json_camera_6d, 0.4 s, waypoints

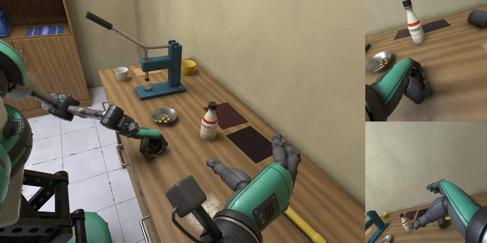R 105 52 370, -4 -35 94, 94 -34 -8, 96, tips 15 -12 123, 21 106 124, 4 106 125, -13 107 122, -28 104 102. L -93 129 800, 20 92 35, -77 37 -52, 5, tips 19 -32 107, 18 -60 108, 7 -44 69, -9 -40 61, -21 -40 55. Camera 1454, 5 -78 -63
{"right": {"position": [0.105, 0.052, 0.370], "rotation": [-0.343, -0.876, -0.339, 0.938, -0.336, -0.080], "gripper": 0.096, "thumb": [0.015, -0.012, 0.123], "index": [0.021, 0.106, 0.124], "middle": [0.004, 0.106, 0.125], "ring": [-0.013, 0.107, 0.122], "little": [-0.028, 0.104, 0.102]}, "left": {"position": [-0.093, 0.129, 0.800], "rotation": [0.606, 0.161, -0.779, -0.770, 0.366, -0.523], "gripper": 0.005, "thumb": [0.019, -0.032, 0.107], "index": [0.018, -0.060, 0.108], "middle": [0.007, -0.044, 0.069], "ring": [-0.009, -0.040, 0.061], "little": [-0.021, -0.040, 0.055]}}

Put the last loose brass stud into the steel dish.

{"right": {"position": [0.105, 0.052, 0.370], "rotation": [-0.343, -0.876, -0.339, 0.938, -0.337, -0.080], "gripper": 0.096, "thumb": [0.015, -0.012, 0.123], "index": [0.021, 0.106, 0.124], "middle": [0.004, 0.106, 0.125], "ring": [-0.013, 0.107, 0.122], "little": [-0.028, 0.104, 0.102]}, "left": {"position": [-0.092, 0.076, 0.796], "rotation": [0.679, 0.174, -0.713, -0.716, 0.371, -0.591], "gripper": 0.002, "thumb": [0.017, -0.033, 0.106], "index": [0.018, -0.057, 0.107], "middle": [0.007, -0.044, 0.065], "ring": [-0.010, -0.042, 0.059], "little": [-0.021, -0.041, 0.053]}}
